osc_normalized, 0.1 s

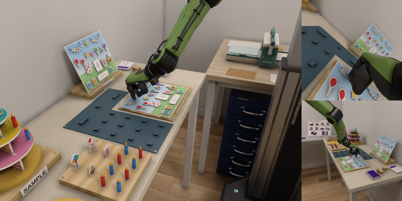R 142 -638 23, -14 -14 -98, -1 -99 14, 0, tips 21 44 80, 17 49 125, 6 43 75, -10 40 66. Base. Camera 917 -229 522, -79 -35 -51, -40 92 -1

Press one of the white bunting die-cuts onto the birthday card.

[-0.035, 0.033, 0.010, -0.001, -0.001, -0.018, 1.00, 0.000, 0.000, 0.000, 0.000, 0.000, 0.000, 0.000, 0.000, 0.000, 0.000, 0.000, 0.000, 0.000, 0.000, 0.000]
